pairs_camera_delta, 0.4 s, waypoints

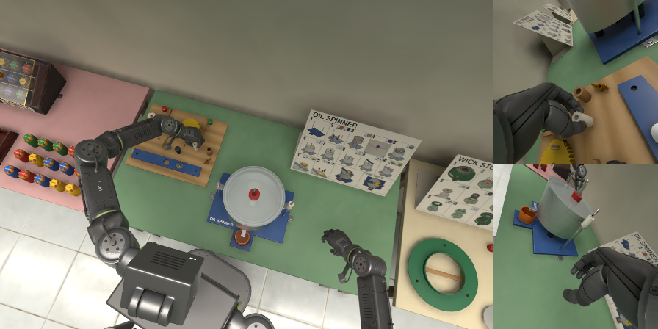R 288 284 1067, -4 36 93, -51 -81 29, 28, tips 13 19 104, 18 60 106, 3 60 105, -11 60 102, -23 62 92. L -222 -84 1311, -4 35 93, -100 5 -6, 13, tips 12 -26 104, 20 -49 105, 5 -52 105, -8 -33 54, -18 -33 49. Base. Camera 2055, 3 -36 -93

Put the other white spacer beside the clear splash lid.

R: position x=+0 y=+0 z=+0 thumb thumb_x=+0 thumb_y=+0 thumb_z=+0 index index_x=+0 index_y=+0 index_z=+0 middle middle_x=+0 middle_y=+0 middle_z=+0 ring ring_x=+0 ring_y=+0 ring_z=+0 little little_x=-1 little_y=+1 little_z=+0 | L: position x=+23 y=+11 z=-77 grip=-13 thumb thumb_x=+1 thumb_y=-11 thumb_z=-3 index index_x=-1 index_y=+7 index_z=-2 middle middle_x=+0 middle_y=+5 middle_z=-2 ring ring_x=+0 ring_y=+0 ring_z=-3 little little_x=+1 little_y=+0 little_z=-3 | base forward=+0 left=+0 turn_left=+0.0
